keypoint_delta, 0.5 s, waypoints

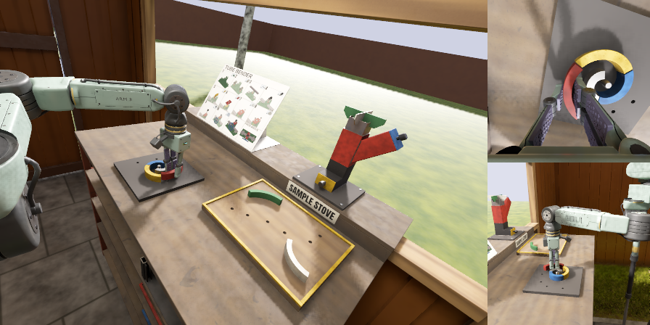R -161 450 650, 0 100 0, -84 0 55, 18. Base. Camera 494, 9 50 86, 99 -17 0

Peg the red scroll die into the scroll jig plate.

R500510500486500510516500490
